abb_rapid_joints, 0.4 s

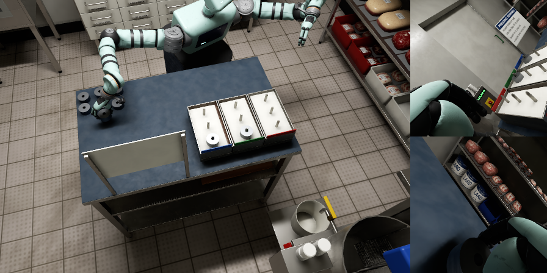R joints 114 141 -96 103 99 -106 116, 296 -704 906, 0 0 -100, -13 -99 0, 48, tips 13 9 105, 18 69 105, 3 69 105. L joints 89 70 -14 95 126 -91 24, 585 192 1118, 27 -34 -90, -55 71 -43, 24, tips 12 -21 105, 18 -57 105, 4 -57 105. Torso joints 95. Base. Camera 1218 -752 2075, -42 28 -87, 55 83 0
T_ROB_R: MoveAbsJ [113.5,140.5,-96.3,102.6,99.4,-105.6,116.1], vmax, fine, tool0;
T_ROB_R: g_MoveTo 47.8;
T_ROB_R: Set_thumb [12.6,8.8,104.7];
T_ROB_R: Set_index [17.6,69.4,105.2];
T_ROB_R: Set_middle [2.7,69.0,105.2];
T_ROB_L: MoveAbsJ [88.9,69.5,-13.7,95.4,125.8,-90.8,24.5], vmax, fine, tool0;
T_ROB_L: g_MoveTo 23.6;
T_ROB_L: Set_thumb [12.3,-21.0,104.7];
T_ROB_L: Set_index [17.6,-57.1,105.3];
T_ROB_L: Set_middle [3.6,-57.3,105.2];
Set_torso [95.3];
Set_base [0.0,0.0,0.0];

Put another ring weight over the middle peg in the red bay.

T_ROB_R: MoveAbsJ [112.3,133.4,-89.6,105.1,105.8,-113.6,123.6], vmax, fine, tool0;
T_ROB_R: g_MoveTo 32.8;
T_ROB_R: Set_thumb [14.2,40.0,97.7];
T_ROB_R: Set_index [16.9,49.4,101.5];
T_ROB_R: Set_middle [3.5,55.9,102.4];
T_ROB_L: MoveAbsJ [89.1,69.6,-13.7,95.4,126.0,-90.9,24.6], vmax, fine, tool0;
T_ROB_L: Set_thumb [12.6,-21.7,105.0];
T_ROB_L: Set_index [17.5,-56.9,105.3];
T_ROB_L: Set_middle [3.6,-57.3,105.1];
Set_torso [94.4];
Set_base [0.1,0.0,0.0];
